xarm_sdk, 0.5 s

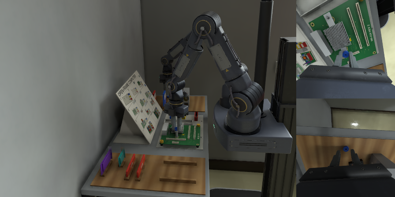R 465 -488 46, 0 0 -100, -99 -12 0, 33. L 360 102 66, 0 0 -100, -87 49 0, 20. Base. Camera 257 1326 679, 18 -92 -35, -98 -17 -5
right.set_servo_cartesian([464.8, -488.3, 46.1, 179.9, 0.1, -82.9])
right.set_gripper_position(252)
left.set_servo_cartesian([360.3, 102.5, 65.8, 180.0, -0.2, -119.4])
left.set_gripper_position(151)
base.move(0.0, 0.0, 0.0)

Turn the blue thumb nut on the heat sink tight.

right.set_servo_cartesian([464.7, -488.2, 46.1, 179.9, 0.1, -82.9])
left.set_servo_cartesian([359.2, 102.7, 65.3, 180.2, -0.3, -183.1])
left.set_gripper_position(107)
base.move(0.0, 0.1, 0.0)
